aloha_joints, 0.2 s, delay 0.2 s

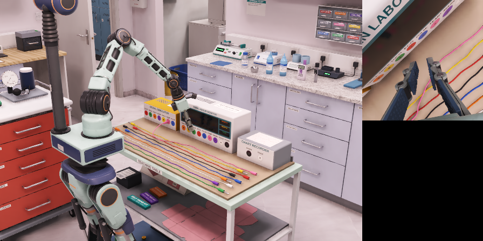R joints -34 48 -41 105 49 25 -6, 601 -14 114, 31 -15 -94, -48 -88 -2, 22. Torso joints 433. Base. Camera -983 -1633 1036, 64 68 -36, 73 -69 0
[-0.598, 0.835, -0.718, 1.835, 0.849, 0.430, -0.101, 0.16, 0.433, 0.000, 0.000, 0.000]

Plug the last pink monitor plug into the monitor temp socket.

[-0.483, 0.942, -0.852, 1.755, 0.849, 0.543, 0.153, 0.15, 0.433, 0.000, 0.000, 0.000]
